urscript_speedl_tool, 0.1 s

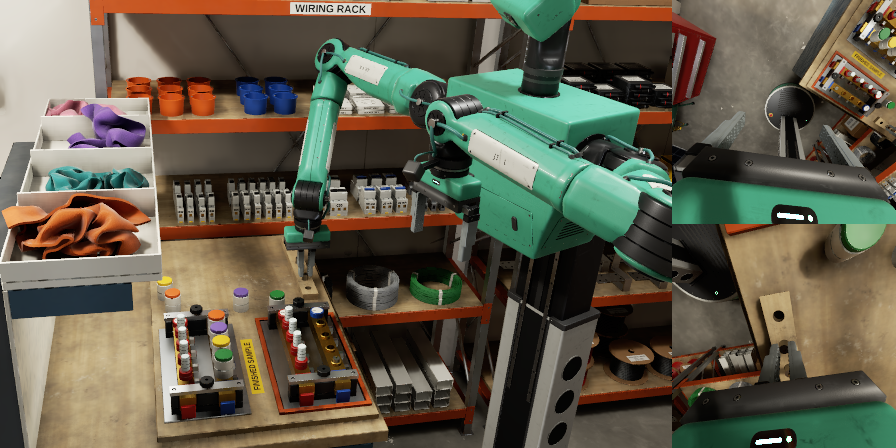R -21 979 1768, 0 100 -1, -97 0 -23, 13. L 208 574 1172, 0 100 0, -56 0 83, 110. Base. Camera 1039, 3 43 90, 100 -6 0

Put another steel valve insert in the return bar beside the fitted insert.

speedl(in_tool([0.002, 0.001, -0.040, 0.00, 0.00, 0.00]), a=5) # right
rq_move(254) # right
speedl(in_tool([0.000, 0.000, 0.000, 0.00, 0.00, 0.00]), a=5) # left
rq_move(0) # left
set_base([0.000, 0.000, 0.00])
